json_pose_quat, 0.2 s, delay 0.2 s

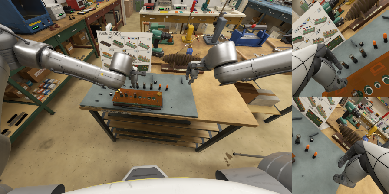R 567 -281 168, 0 0 -100, 100 -1 0, 10, tips 15 32 134, 17 70 135, 7 47 80, -11 43 71. L 599 25 129, 1 0 -100, -98 19 -1, 15, tips 15 -29 134, 16 -73 135, 7 -47 78, -11 -44 70. Base. Head -4 50. Camera 132 -7 557, 64 -5 -77, -7 -100 0
{"right": {"position": [0.567, -0.281, 0.168], "rotation": [0.002, -0.710, -0.704, 0.000], "gripper": 0.010, "thumb": [0.015, 0.032, 0.134], "index": [0.017, 0.070, 0.135], "middle": [0.007, 0.047, 0.080], "ring": [-0.011, 0.043, 0.071]}, "left": {"position": [0.599, 0.025, 0.129], "rotation": [0.002, -0.636, 0.772, -0.005], "gripper": 0.015, "thumb": [0.015, -0.029, 0.134], "index": [0.016, -0.073, 0.135], "middle": [0.007, -0.047, 0.078], "ring": [-0.011, -0.044, 0.070]}, "base": [0.000, 0.000, 0.000], "head": [-0.071, 0.869]}

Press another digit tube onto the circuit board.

{"right": {"position": [0.567, -0.281, 0.167], "gripper": 0.011, "thumb": [0.015, 0.031, 0.134], "index": [0.016, 0.070, 0.135], "middle": [0.006, 0.047, 0.080]}, "left": {"position": [0.674, 0.016, 0.104], "rotation": [0.003, -0.636, 0.772, -0.001], "middle": [0.007, -0.047, 0.080], "ring": [-0.011, -0.044, 0.071]}}
